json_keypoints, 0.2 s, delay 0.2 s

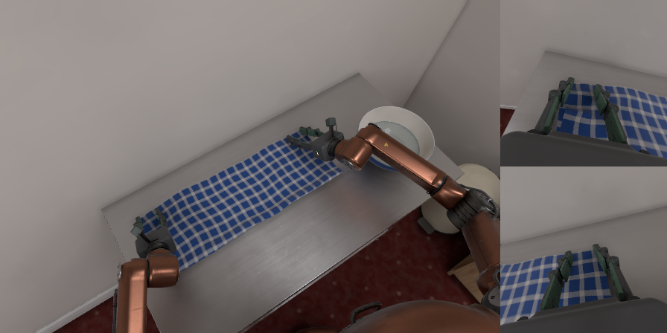R 769 -326 30, 82 8 -57, 9 -100 -2, 53. L 770 253 30, 81 -9 -57, -10 -100 2, 52. Camera 269 210 1088, 40 -27 -88, -54 -84 1
{"right": {"points": [671.0, -336.3, 98.6, 765.7, -289.9, 30.7, 772.2, -362.4, 29.3]}, "left": {"points": [672.4, 263.2, 98.5, 766.5, 216.9, 30.1, 773.5, 288.4, 28.9]}}

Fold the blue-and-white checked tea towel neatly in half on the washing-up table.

{"right": {"points": [620.3, -334.6, 184.4, 713.7, -272.5, 116.7, 723.1, -377.0, 115.1]}, "left": {"points": [622.4, 261.2, 185.4, 714.8, 199.1, 116.5, 724.9, 303.2, 115.6]}}
